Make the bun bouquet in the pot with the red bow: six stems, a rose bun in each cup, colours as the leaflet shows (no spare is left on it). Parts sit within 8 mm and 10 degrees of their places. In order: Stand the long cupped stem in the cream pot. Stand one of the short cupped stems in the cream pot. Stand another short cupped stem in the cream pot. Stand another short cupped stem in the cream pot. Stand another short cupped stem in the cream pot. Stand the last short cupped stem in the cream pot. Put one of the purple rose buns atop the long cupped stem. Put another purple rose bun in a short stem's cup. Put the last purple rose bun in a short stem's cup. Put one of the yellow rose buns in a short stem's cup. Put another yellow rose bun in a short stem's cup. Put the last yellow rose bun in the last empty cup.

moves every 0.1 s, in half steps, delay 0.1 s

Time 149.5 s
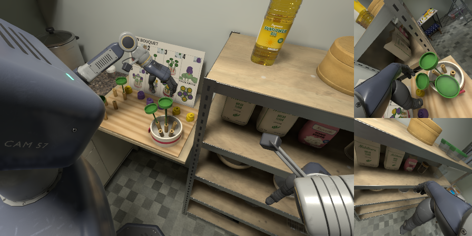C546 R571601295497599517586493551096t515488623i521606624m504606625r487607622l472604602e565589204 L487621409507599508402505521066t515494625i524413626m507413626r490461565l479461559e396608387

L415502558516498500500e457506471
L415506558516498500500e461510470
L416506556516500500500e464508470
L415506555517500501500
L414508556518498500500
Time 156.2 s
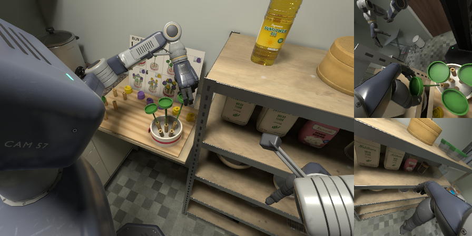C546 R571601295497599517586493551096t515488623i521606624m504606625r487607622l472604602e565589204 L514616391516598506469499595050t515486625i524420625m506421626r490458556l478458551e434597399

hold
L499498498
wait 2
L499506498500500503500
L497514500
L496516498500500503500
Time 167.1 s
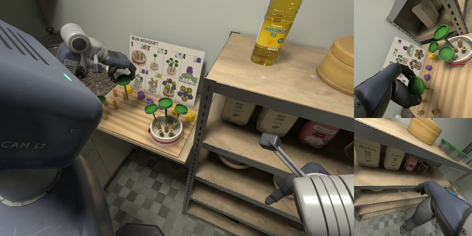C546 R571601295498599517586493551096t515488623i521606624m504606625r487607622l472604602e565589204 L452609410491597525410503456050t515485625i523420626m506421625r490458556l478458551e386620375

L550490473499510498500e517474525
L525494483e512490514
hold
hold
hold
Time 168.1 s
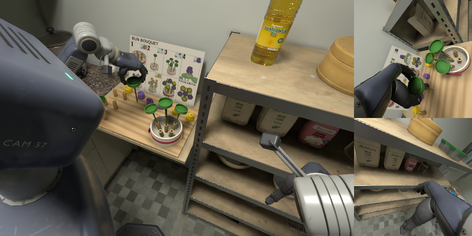C546 R571601295497599517586493551096t515488623i521606624m504606625r487607622l472604602e565589204 L462607405492597525408503461050t515485625i523420626m506421625r490458556l478458551e379604375

Le455426463
Le463426463
Le469426461
Le480446470
hold
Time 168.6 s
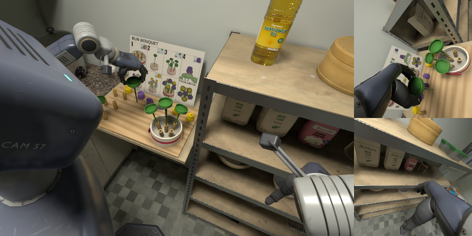C546 R571601295497599517586493551096t515488623i521606624m504606625r487607622l472604602e565589204 L461607405492597524408503461050t515485625i523420626m506421625r490458556l478458551e370585366

hold
hold
hold
Le509520513
Le519550528
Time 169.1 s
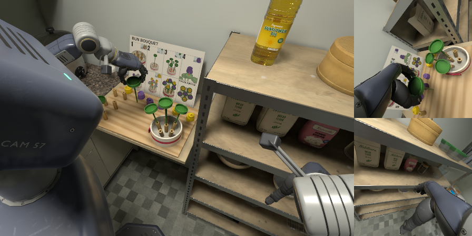C546 R571601295497599517586493551096t515488623i521606624m504606625r487607622l472604602e565589204 L461607405493597524408503461050t515485625i523420626m506421625r490458556l478458551e371586367

Le530570538
Le535572538
Le541568536
Le544564533
Le546554529
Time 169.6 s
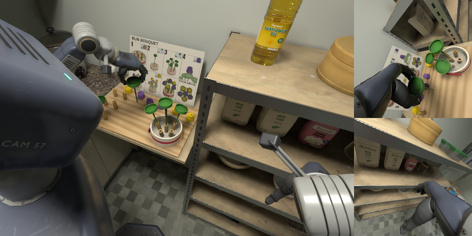C546 R571601295497599517586493551096t515488623i521606624m504606625r487607622l472604602e565589204 L461607405493597524408503461050t515485625i523420626m506421625r490458556l478458551e380606376

L507498481500500506500
L519494457496498511500
L529490435495496515500e520426533
L536488419493496519500e535406541
Re503500503 L540490415493496522500e556404547
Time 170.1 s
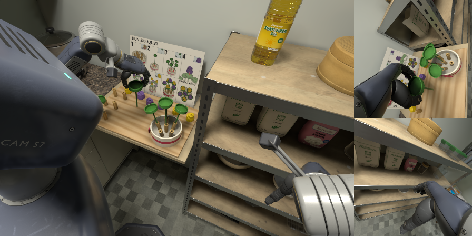C546 R571601295498599517586493551096t515488623i521606624m504606625r487607622l472604602e565589204 L466606395484596521409494460050t515485625i523420626m506421625r490458556l478458551e386601382

L543492418493496522500e575408547
L548498427495494515500
L551504437501496507500e596460538
L553508449505498503500e611488537
L557514456506496500500e618504530
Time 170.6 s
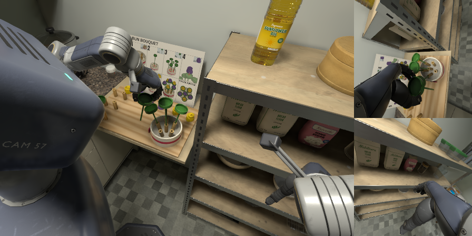C546 R571601295498599517586493551096t515488623i521606624m504606625r487607622l472604602e565590205 L480606374469593519412480456050t515485625i523420626m506421625r490458556l478458551e413579396

L561516461507496499500e615498517
L562516462509498498500
L560516472510498497500
L555518487510498494500
L549518502512498490500
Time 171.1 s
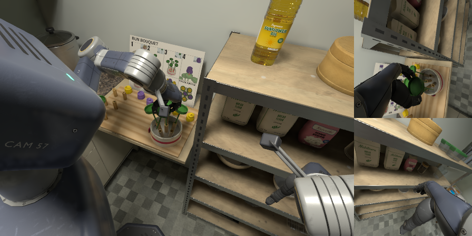C546 R571601295497599517586493551096t515488623i521606624m504606625r487607622l472604602e565590204 L497611366470592526414485452050t515485625i523420626m506421625r490458556l478458551e438576397

L545518512512500487500e517488496
L539518511511500488500e512484495
L532518507e513482494
L520514501503500497500e512488495
L507506499e504494499
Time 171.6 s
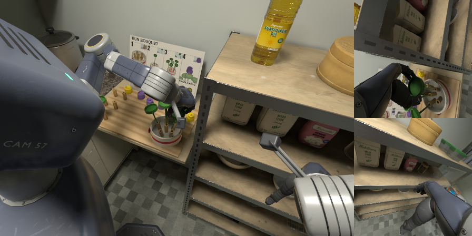C546 R571601295497599517586493551096t515488623i521606624m504606625r487607622l472604602e565590204 L508616369476591533413495451050t515485625i523420626m506421625r490458556l478458551e443572396

hold
hold
hold
hold
hold
L493506501
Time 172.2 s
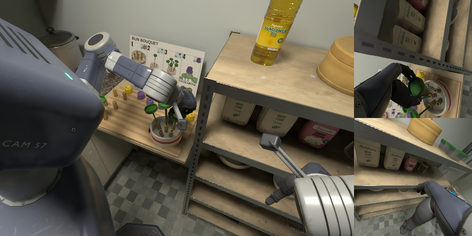C546 R571601295497599517586493551096t515488623i521606624m504606625r487607622l472604602e565590204 L508616369477591533413496451050t515485625i523420626m506421625r490458556l478458551e443572396

L489512502499500498500
L490514503
L494514502
L496514501
L496512501
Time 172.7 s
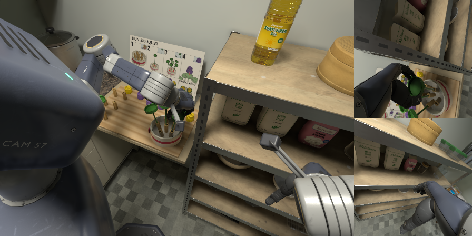C546 R571601295497599517586493551096t515488623i521606624m504606625r487607622l472604602e565590204 L507619370477592532413496451050t515485625i523420626m506421625r490458556l478458551e441574397

L496506501
L497502500
hold
hold
L494514502
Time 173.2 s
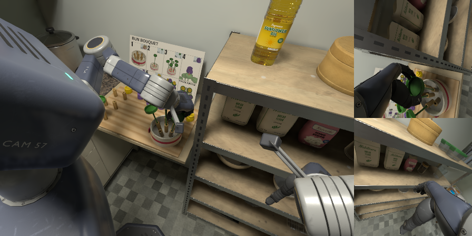C546 R571601295497599517586493551096t515488623i521606624m504606625r487607622l472604602e565590204 L507621370477592532413496451050t515485625i523420626m506421625r490458556l478458551e441575397

L492532507
L491538508502500499500
L491534508e489510502
L494520505e494506500
Le497500500
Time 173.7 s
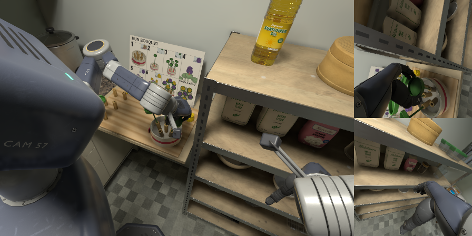C546 R571601295497599517586493551096t515488623i521606624m504606625r487607622l472604602e565590204 L505629372478592533413496451050t515485625i523420626m506421625r490458556l478458551e438579398

hold
hold
Lt501491499i500504500m500504500r500499500
Lt500497500i500501500m500501500r500499500
Lt500501500i500499500m500499500r500501500
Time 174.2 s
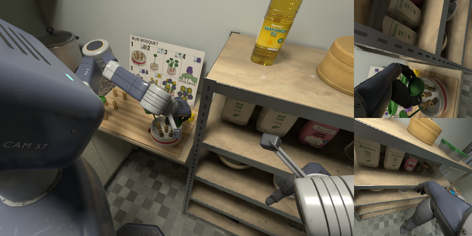C546 R571601295497599517586493551096t515488623i521606624m504606625r487607622l472604602e565590204 L505629372478592533413496451051t515486625i524419626m506420626r490457556l478458550e438579398

Lt500502500i500498500m500498500r500501500
Lt500503500i500497500m500497500
Lt500504500i500496500m500496500
Lt500504500i500498500r500501502l500501501
Lr500501506l501502505
L497496497t500503500i500498500m500498500l500501504
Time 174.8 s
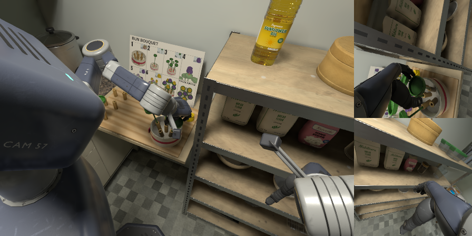C546 R571601295497599517586493551096t515488623i521606624m504606625r487607622l472604602e565590204 L505629372478592533413496451060t515490625i524415626m506415626r490458556l478458551e438579398

L500478494l501502504
L501458492500502500500t500502500m500498500r500500502l501501504
L488442495499510498500r500500502l501501504e479492500
L469434501496520498500r500500502l500500502e444508503
L449436512496528498500r500500502l500500502
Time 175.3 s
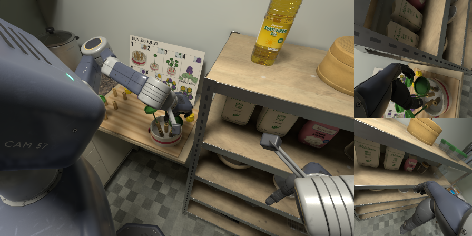C546 R571602295497598517586493551096t515488623i521606624m504606625r487607622l472604602e565590204 L504619371480592533411497456065t515493625i524413626m506413626r490459563l479461558e433577398

L435442519495532497500r500500502l500500501
L424456526493534498500
L418470531494536500500
L415486533494536500500
L414500535493534501500
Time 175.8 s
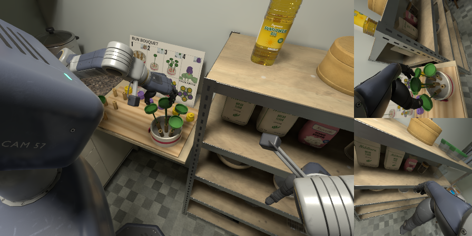C546 R571601295497598517586493551096t515488623i521606624m504606625r487607622l472604602e565590204 L488608376491594533402497482065t515494625i524413626m506413626r490459565l478461560e406589394

L412510536494534502500
L412516539494536502500
L412522539494536502500e452574435
L414524538494536502500
L414524538495536504500
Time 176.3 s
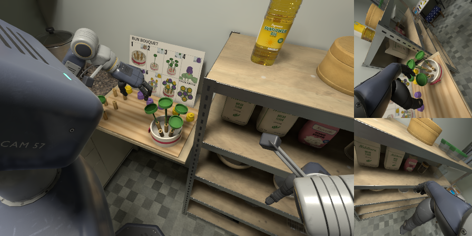C546 R571601295497599517586493551096t515488623i521606624m504606625r487607622l472604602e565590204 L465611387501596528401497516065t515494625i524413626m506413626r490459566l478461560e386615377

L415526539497536503500
L415526539494536502500e478514469
L415526539494534502500e468490472
L412526539495534504500e461470473
L412528539495536504500e452446472
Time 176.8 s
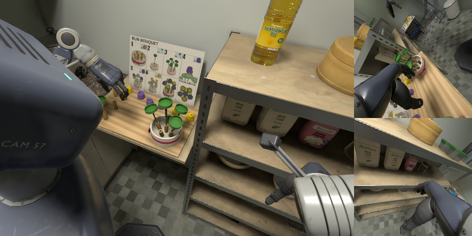C546 R571601295497599517586493551096t515488623i521606624m504606625r487607622l472604602e565590205 L439619399509598520414498550065t515494625i524413626m506413626r490459566l478461560e377620365

L415530539496536501500e450426472
L421530537496534501500e459414483
L437532528497526503500e474434488
L458534518498516501500e490466498
L481520509500508500500e497488500
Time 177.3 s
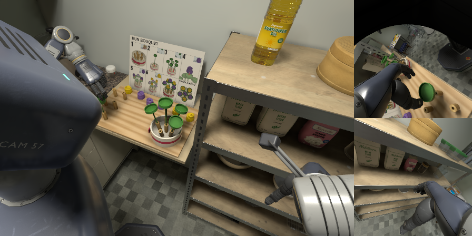C546 R570601295498599517586493551096t515488623i521606624m504606625r487607622l472604602e565590205 L419628408513598512432500573065t515494625i524413626m506413626r490459566l478461560e368604360

hold
L500498497
L499500496501500502500
hold
hold
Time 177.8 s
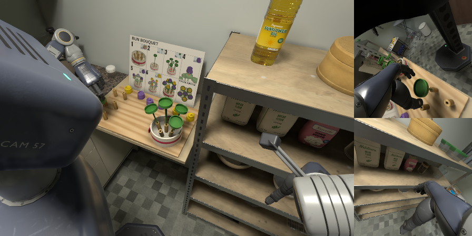C546 R571601295497599517586493551096t515488623i521606624m504606625r487607622l472604602e565590205 L417630409513599512433500574065t515494625i524413626m506413626r490459566l478461560e368603360

hold
L502512499t500499500m500501500e496492495
L502526499t501494500i500502500m500503500r500500499l500500499e495490494
L500530500t500499500i500500499m500501500r500501501l501500500e496500493
L500528500t500495500i500503500m500503500r500500499l501500499
